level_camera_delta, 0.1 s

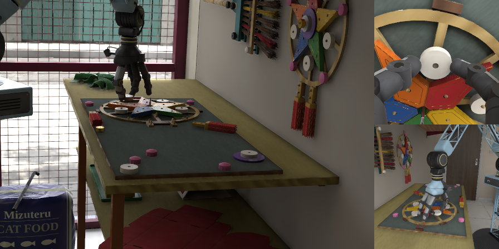R -191 457 2212, 0 100 1, 50 -1 87, 36, tips 0 -32 176, 30 98 175, 0 27 177, -30 95 176. Base. Camera 517, 1 25 97, 100 -5 0

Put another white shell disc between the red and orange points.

R500508500500500500485t500513496i500500500m500483495r500500500 B500500500
